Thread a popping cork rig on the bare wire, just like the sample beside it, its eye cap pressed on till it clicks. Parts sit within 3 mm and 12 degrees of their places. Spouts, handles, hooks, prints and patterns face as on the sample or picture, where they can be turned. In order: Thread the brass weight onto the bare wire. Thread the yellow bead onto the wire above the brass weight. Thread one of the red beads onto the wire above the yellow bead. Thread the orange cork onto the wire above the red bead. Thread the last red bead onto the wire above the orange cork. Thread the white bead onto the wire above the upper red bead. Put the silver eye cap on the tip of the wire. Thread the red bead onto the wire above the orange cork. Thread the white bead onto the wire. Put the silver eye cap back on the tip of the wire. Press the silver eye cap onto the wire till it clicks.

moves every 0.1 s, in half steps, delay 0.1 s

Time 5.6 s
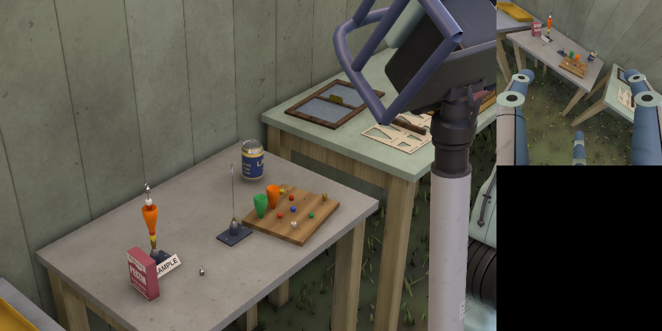C531 R641686581419542542549508587142t500418647i571541647m429541647e631611517

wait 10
B505500500
B516500500
B532500499
B545500499
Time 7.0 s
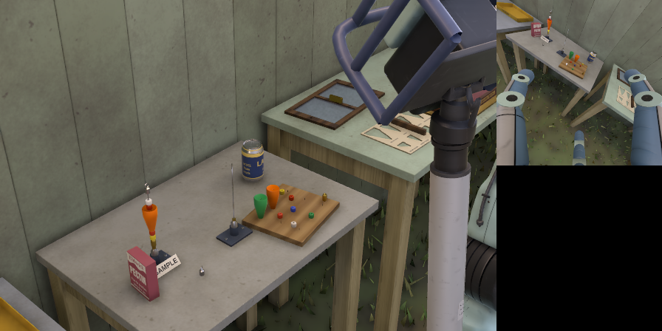C531 R640686582419542542549508587142t500418647i571541647m429541647e629611519

B553500499
B554500498
B552500498
B542500499
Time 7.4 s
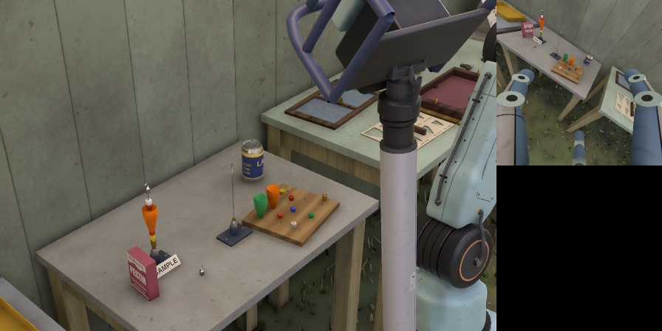C531 R625686599420542542549508587142t500418647i571541647m429541647e615610535

B529500500
B513500500
hold
hold
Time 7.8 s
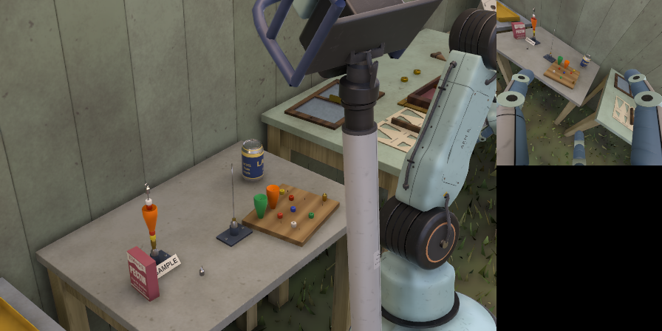C531 R616686610420542542549508587142t500418647i571541647m429541647e606610545

hold
hold
hold
hold
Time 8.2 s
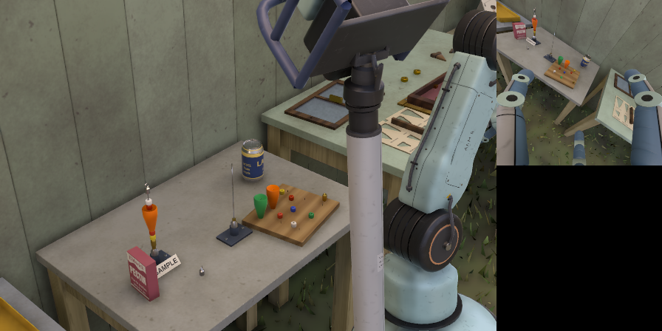C531 R617686608420542542549508587142t500418647i571541647m429541647e606611545

hold
R490510506498502497500t500509500i492495500m508495500
R477522515493502492500t500512500i490494500m510494500
R460538527488504486500t500511500i491495500m509495500
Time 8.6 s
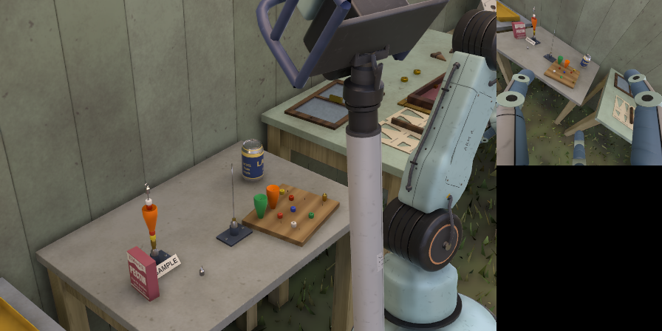C531 R616687609420543542550508586142t500421647i568539647m431539647e605610545

R449554535484506479500t500508499i491495499m509495499
R440562540482508476500t500506500i491495500m509495500
R435566543481508474500t500505500i491495500m509495500
R433566544481508474500t500506500i490494500m510494500
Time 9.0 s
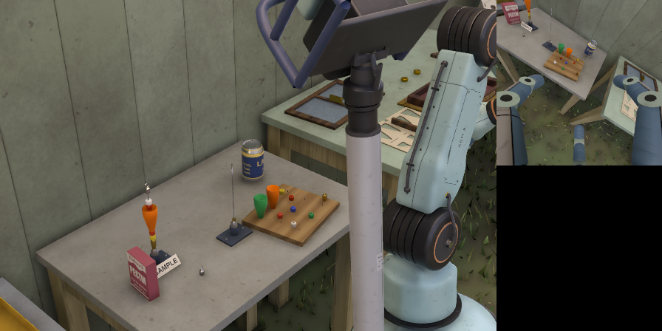C531 R606698616429558540555510583113t500434647i555532647m445532647e597609547

R433566544481508474500t500507500i490494500m510494500
R433566544481510474500t500508500i490494500m510494500
R434566546481510474500t500508500i490494498m510494498
R434568546481508474500t500508500i490494494m510494494
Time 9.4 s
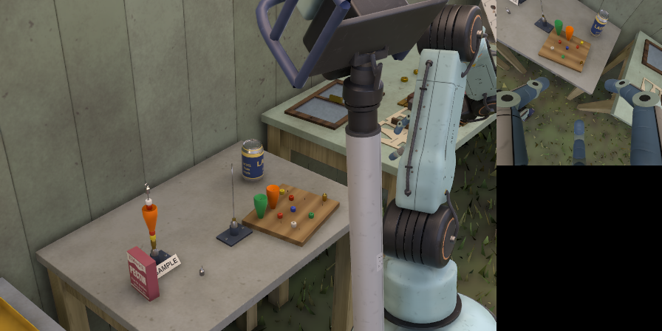C531 R591713626444575534562511578090t500442647i544525647m456525647e588609551

R434566546481508474500t500508500i490494490m510494490
R432568547481508474500t500509499i489494488m511494488
R432566547484508475500t500512494i490495492m510495492
R432568547484508475500t500512490i491495496m509495496
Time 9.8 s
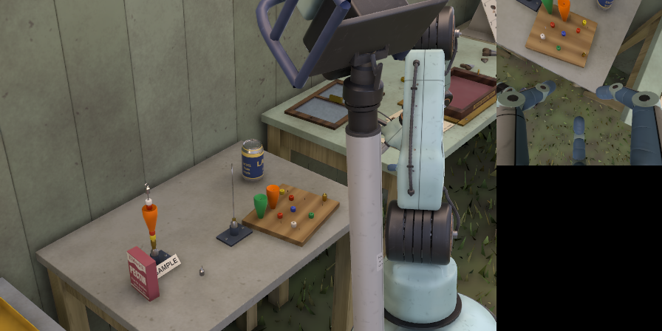C531 R576729636462589524568509573061t500453647i530517637m470517637e580613560

R432566547482508476500t500512488i492495499m508495499
R431568550482510476500t500511491i495497499m505497499
R433568549482510476500t500508496i496497500m504497500
R436566545483508477500t500506499
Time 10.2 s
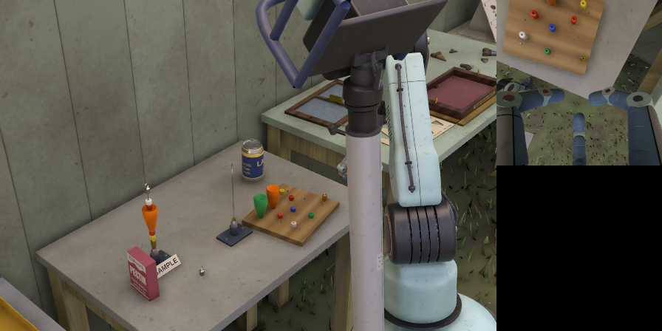C531 R562744645481597513574505567035t500469634i520511633m480511633e570624574

R442558539484508479500t500505500i498499500m502499500
R457544529489506484500t500505500
R472530520494504490500t500503499i498500499m502500499
R487514510497502495500t500504498i495497497m505497497
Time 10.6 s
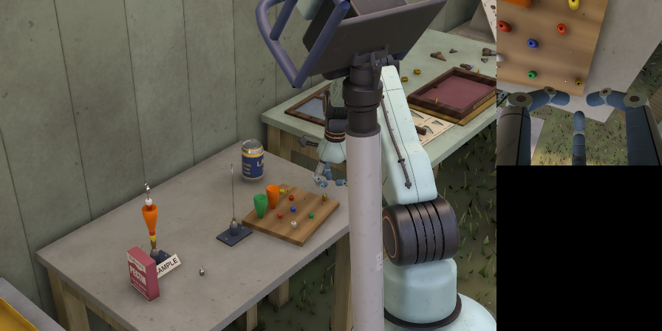C531 R550757653498600501578501563027t500477633i518510633m482510633e560639586

R497504502t500501500i498499499m502499499
Rt500503499i496497498m504498498
Rt500500501i503502501m497502501
Rt500500501
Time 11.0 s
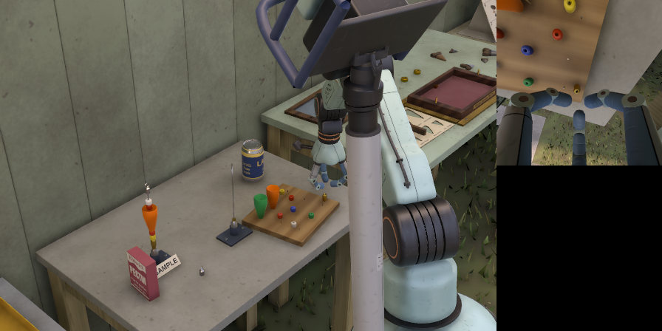C531 R548759655500600500578500562020t500480632i514508631m486508631e558642588

hold
hold
R499512498
R496524497
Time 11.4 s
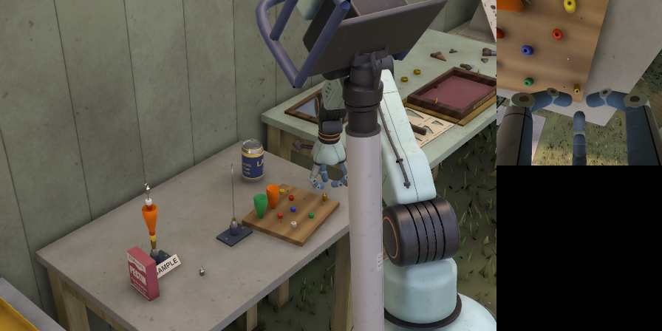C531 R548759654500600500578500562024t500480633i517510632m483510632e558642587

R496532497
R496534497
R496532497
R497528499
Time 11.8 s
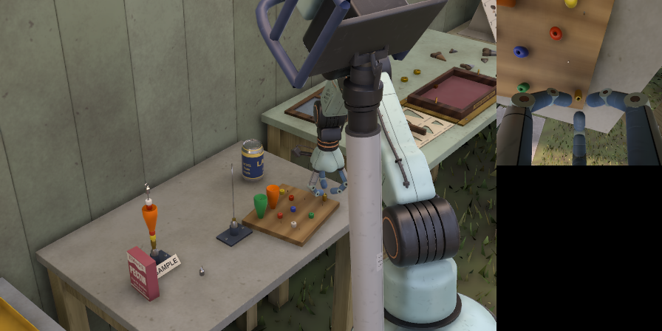C531 R547765654500600500578500562025t500480633i517510632m483510632e557645589

R500524500
R500520500
R500512500
hold
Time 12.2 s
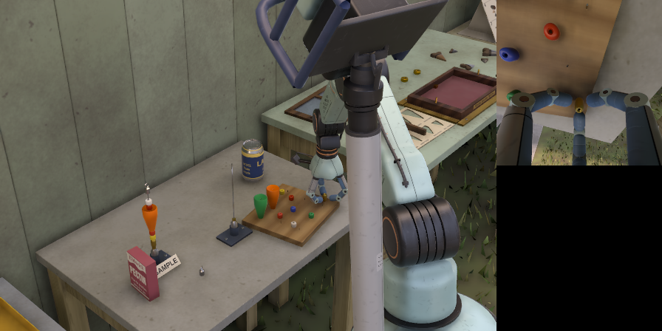C531 R547771654500600500578500562025t500480633i517510632m483510632e557648591

hold
Rt500506500i496498501m503498501
hold
Rt500505500i496497500m504497500
Rt500504500i495497500m505497500
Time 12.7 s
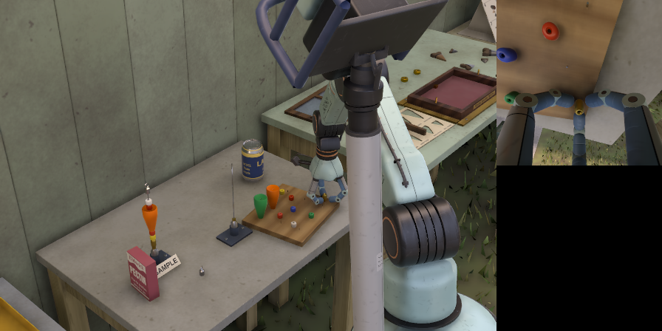C531 R547771654500600500578500562018t500484633i515509633m484509633e557649591

Rt500504500m505497500
Rt500504500i495497500m505497500
Rt500500499i498499498m502499498
Rt500502497i495497496m504498496
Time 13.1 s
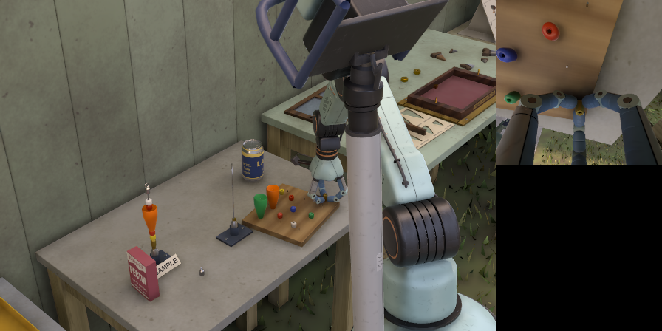C531 R547771654500600500578500562010t500488633i512507634m488507634e557648591

hold
Ri496498497
Rt500502499
hold
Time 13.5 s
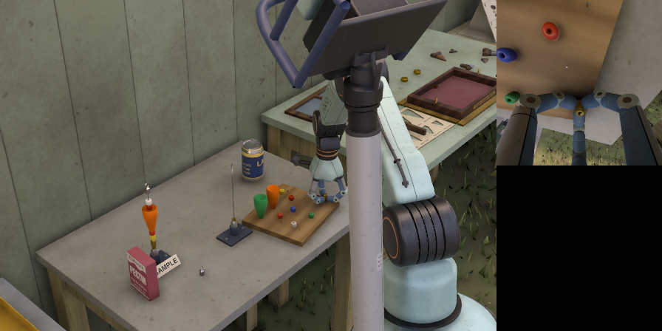C531 R547771654500600500578500562010t500488632i511506633m489506632e557649591

hold
R500488500
R499474498
R494458497
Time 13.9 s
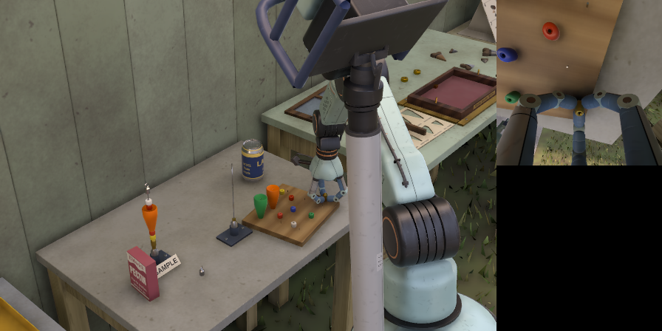C531 R547770654500600500578500562010t500488632i511506632m489506632e557648591

R483446491
R464438481500498500500
R447432475500494500500
R437428469500494500500
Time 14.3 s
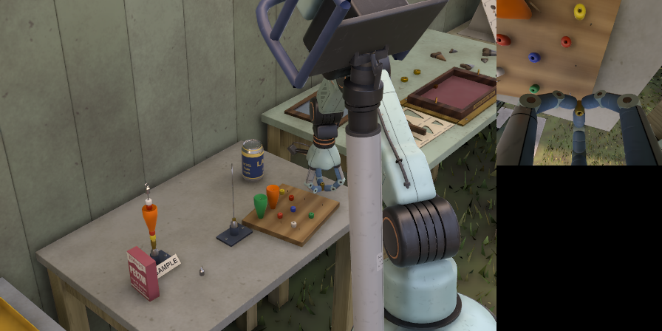C531 R543759652500600500578500563010t500488632i511506632m489506632e555640586

R433426466500494500500
R433428466498494501500
R433428466498494501500
R433428466498494501500
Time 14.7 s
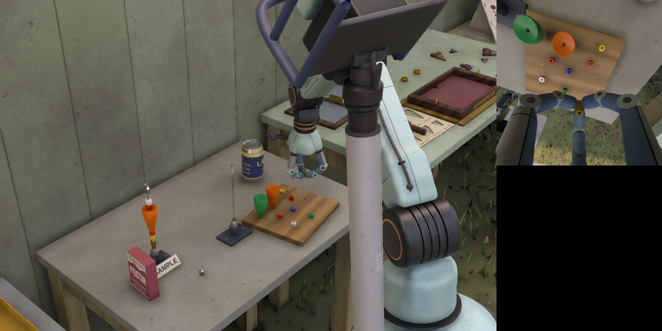C531 R529743644500600501575500567010t500488632i511506632m489506632e550630576

R430426465498494501500
R433428466500494500500
R433430466500494500500
R428434465498494501500
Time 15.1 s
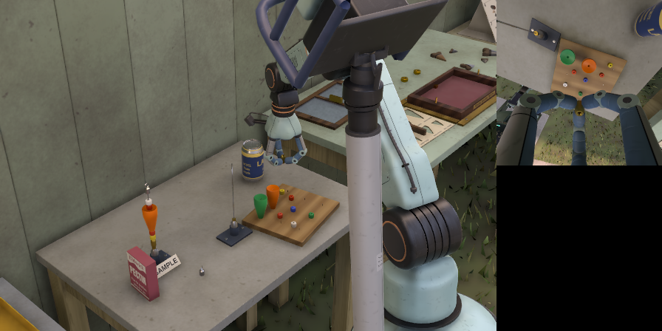C531 R514727636500600501572500570010t500488632i511506632m489506632e547623566

R425440464498494501500
R422452463500494500500
R421464461500496500500
R429480464498496501500
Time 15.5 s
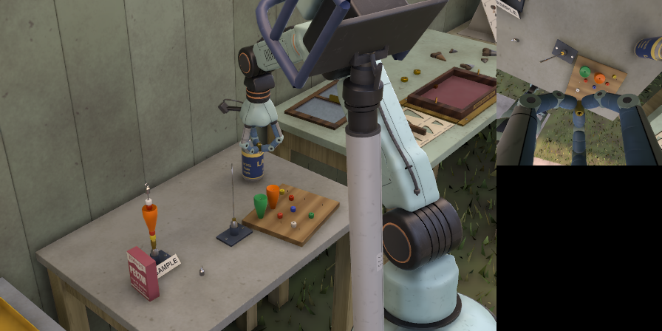C531 R498714628500600501568500573010t500488632i511506632m489506632e542620560

R442492470498496501500
R459498479
R472498486
R486500492
